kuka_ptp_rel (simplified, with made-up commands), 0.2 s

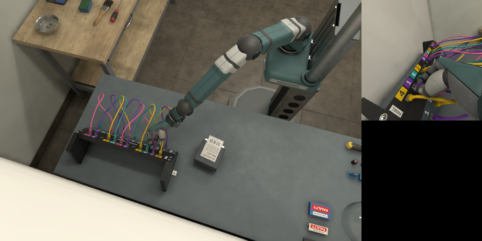R joints -52 65 60 -6 69, 549 687 985, -8 82 -57, 100 6 -4, 0, tips 15 36 124, 16 57 126, 6 45 67. Torso joints 672. Base. Camera 279 937 2090, 16 -34 -93, -95 -31 -5

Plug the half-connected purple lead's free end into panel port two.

PTP_REL {A1 0.12, A2 -0.35, A3 0.40, A4 -0.05, A5 -0.06}
SET_middle({middle_x 0.1, middle_y 0.0, middle_z -1.8})
